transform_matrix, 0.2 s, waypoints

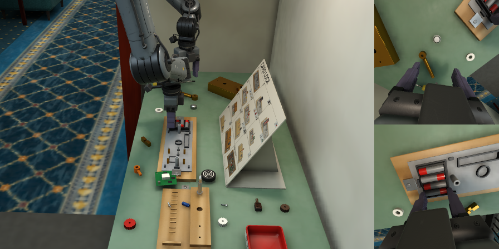R 161 29 44, 0 0 -100, 0 -100 0, 49. L 210 246 131, 0 0 -100, -87 -50 0, 77. Base. Camera 230 -1237 849, -1 84 -54, 100 2 2
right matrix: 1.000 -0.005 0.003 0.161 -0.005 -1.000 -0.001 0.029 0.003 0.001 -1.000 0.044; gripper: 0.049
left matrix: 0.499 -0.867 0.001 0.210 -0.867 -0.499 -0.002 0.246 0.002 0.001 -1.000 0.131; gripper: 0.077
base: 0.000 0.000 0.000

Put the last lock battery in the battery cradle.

right matrix: 1.000 -0.003 0.001 0.162 -0.003 -1.000 0.000 0.028 0.001 0.000 -1.000 0.044; gripper: 0.064
left matrix: 0.499 -0.867 0.001 0.210 -0.867 -0.499 -0.002 0.246 0.002 0.000 -1.000 0.132
